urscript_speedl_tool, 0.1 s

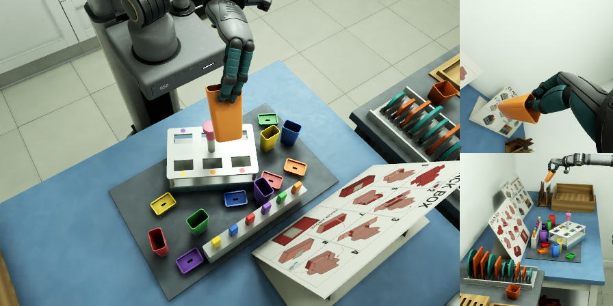R 2 335 287, -17 79 -58, 25 -54 -80, 0, tips 13 35 105, 18 45 105, 4 46 105. Base. Camera 785, 1 87 50, 100 -2 0

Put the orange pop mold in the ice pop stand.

speedl(in_tool([0.032, -0.258, 0.181, 1.38, 0.07, -0.04]), a=5)
rq_move(255)
set_thumb([0.000, 0.000, 0.000])
set_index([0.000, 0.000, 0.000])
set_middle([0.000, 0.000, 0.000])
set_base([0.000, 0.000, 0.00])
